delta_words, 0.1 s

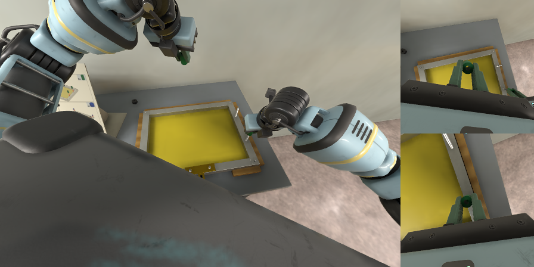R 195 412 302, -1 93 37, 100 0 4, 19. L -53 200 425, 15 81 56, 96 0 -26, 19. Base. Head 25 55. Camera 508, 0 82 57, 100 0 0

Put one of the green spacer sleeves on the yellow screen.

R down 9 close 19 L close 19 B500500500
